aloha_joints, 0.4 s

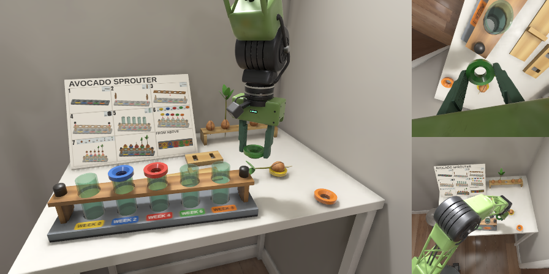R joints 4 37 107 0 35 -1, 819 -51 131, 1 0 -100, 5 100 0, 52. Torso joints 680. Base. Camera 310 -217 402, 79 47 -40, 51 -86 -1
[0.067, 0.651, 1.874, -0.004, 0.610, -0.016, 0.50, 0.680, 0.000, 0.000, 0.000]

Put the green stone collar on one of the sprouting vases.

[-0.019, 0.569, 2.027, -0.006, 0.545, 0.044, 0.39, 0.680, 0.000, 0.000, 0.000]
